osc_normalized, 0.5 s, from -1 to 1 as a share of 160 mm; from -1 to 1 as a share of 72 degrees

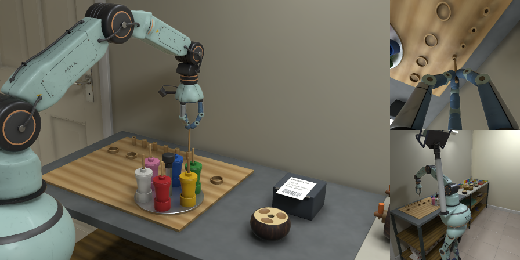R 638 -71 140, 1 0 -100, 100 4 1, 3, tips 0 -7 147, 10 5 147, -9 5 147. Base. Camera -617 -914 683, 79 51 -35, 55 -84 1

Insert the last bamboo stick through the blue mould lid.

[-0.150, -0.061, 0.330, 0.000, 0.000, 0.000, 1.00, 0.000, 0.000, 0.000, 0.000, 0.000, 0.000, 0.000, 0.000, 0.000, 0.000, 0.000, 0.000]
